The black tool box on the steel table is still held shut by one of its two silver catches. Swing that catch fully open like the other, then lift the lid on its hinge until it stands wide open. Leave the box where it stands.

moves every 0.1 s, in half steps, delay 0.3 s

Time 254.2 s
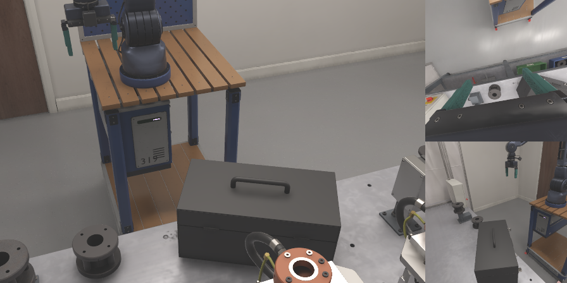C535 R420635548500600500593500536110e431526662

hold
R515508499494500497500
R536520495487502493500
R567538493478504488500
R596552488469506482500
R615564486461508478500
R621568485458510477476
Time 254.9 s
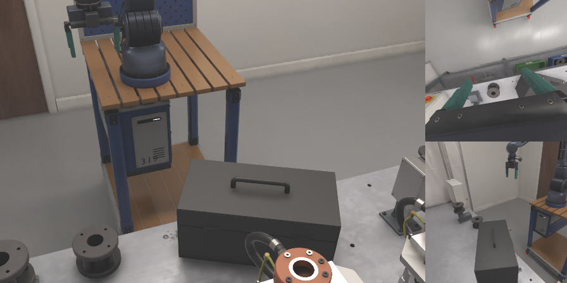C535 R423637547502600496594499535110e431526663

R623568483459512480500
R623568485461512480500
R623568483463512483500
R621570485464512487500
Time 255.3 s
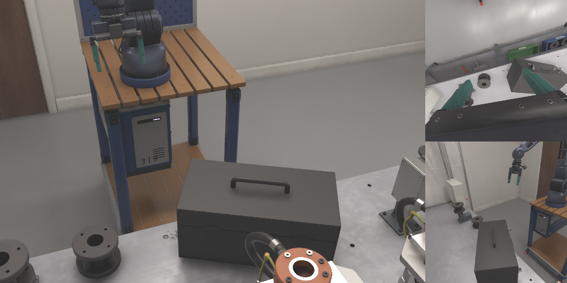C535 R441647545513596476595496531108e430526666

R621570485465512489500
R619570484467512492500
R620570482467514494500
R618570482468514496500
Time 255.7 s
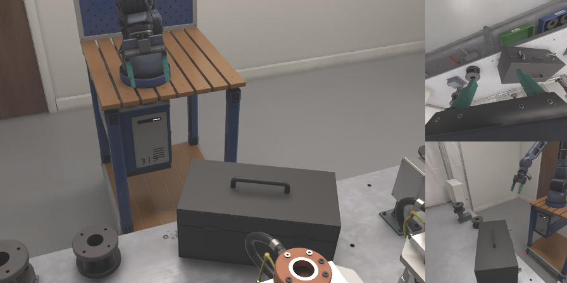C535 R461659542518588455596493526086e432526663

R616572482468516498500
R616570482467516500500
R614572479467516502500
R612572477465518503500
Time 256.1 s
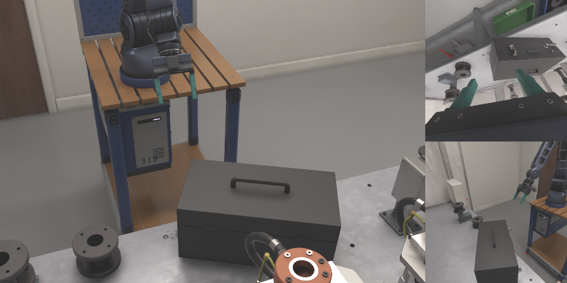C535 R480671539517578439598494519086e441527650

R611574475465518503500
R607576472463520503500
R604576467461520503500
R601578463457522502500
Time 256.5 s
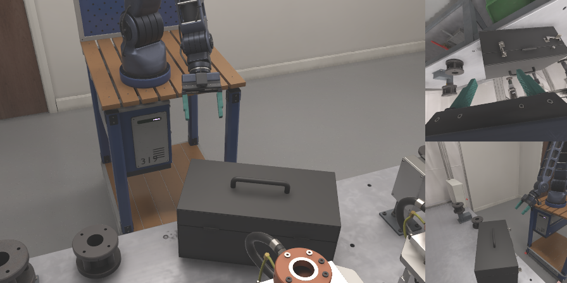C535 R498682535509565424599498510086e460532632

R590576458457522502500
R578574454459520502500
R554564451465518501500
R533550454471514503500
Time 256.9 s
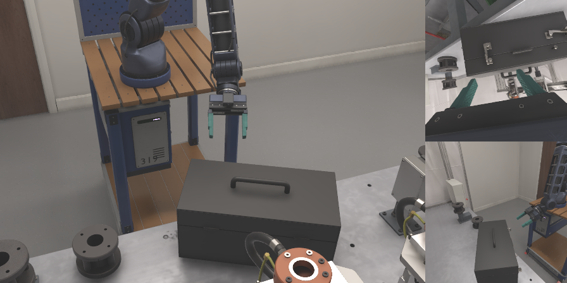C535 R516695529498547412600500498086e489546616

R515532464
R506516479490504500500
R502506492
hold
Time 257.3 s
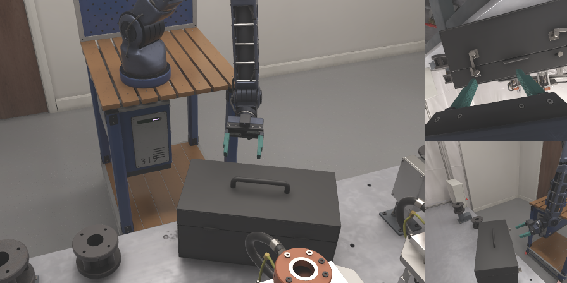C535 R525705522489529405599500488086e512566606

hold
R498500498
R495508483
R490516468
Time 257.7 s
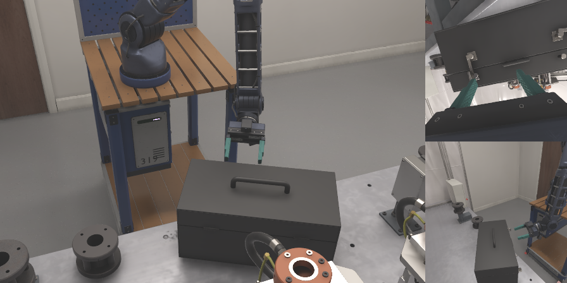C535 R525707520488526404599500487086e516570604

R488516459
R485510462
R478504477
R469504490
R457508500
